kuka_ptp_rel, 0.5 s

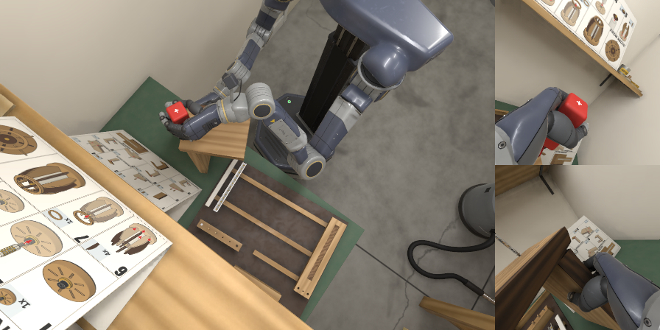R joints 41 15 -72 109 -21 -44 112, 552 -26 1067, 61 72 -32, 77 -64 1, 22, tips 15 25 125, 21 62 125, 5 62 125, -13 62 123, -28 59 109. L joints 12 67 -35 98 22 -70 102, 617 -1 1356, 49 -83 -25, -87 -49 -5, 8, tips 21 -29 122, 22 -58 122, 4 -47 122, -12 -52 121, -27 -69 109. Torso joints 656. Base. Camera 632 376 2103, -14 -20 -97, -82 57 0

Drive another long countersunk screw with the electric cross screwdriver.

R: GRIP(6.7)
L: PTP_REL {A1 0.08, A2 -0.41, A3 -0.08, A4 0.20, A5 -0.16, A6 0.16, A7 -0.05}
L: GRIP(0.0)
